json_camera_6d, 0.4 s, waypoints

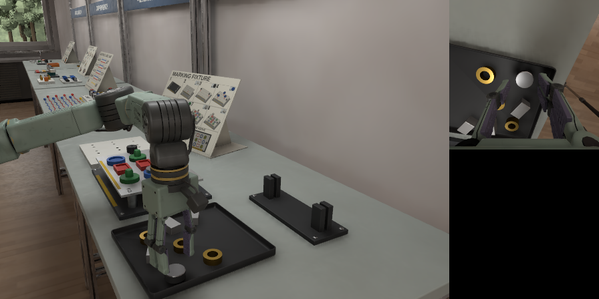R -91 187 681, 1 95 31, -72 22 -66, 53. Base. Camera 1305, 0 -95 -31
{"arm": {"position": [-0.091, 0.187, 0.681], "rotation": [0.693, 0.221, -0.686, -0.721, 0.221, -0.657], "gripper": 0.053}, "base": [0.000, 0.000, 0.000]}

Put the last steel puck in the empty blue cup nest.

{"arm": {"position": [-0.091, 0.211, 0.690], "rotation": [0.693, 0.219, -0.687, -0.721, 0.221, -0.656], "gripper": 0.053}, "base": [0.000, 0.000, 0.000]}
